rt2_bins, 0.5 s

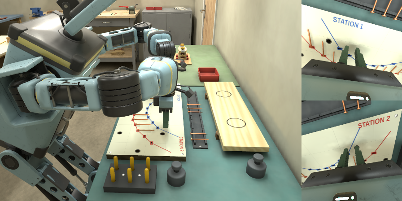R 471 -93 902, -1 0 -100, 1 -100 0, 21. L 461 171 903, -1 0 -100, 1 -100 0, 21. Base. Camera 492 -904 1406, -8 89 -45, 100 8 -2

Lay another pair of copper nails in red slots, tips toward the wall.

0 195 125 127 127 127 128 207 202 111 127 128 128 128 207 128 128 128
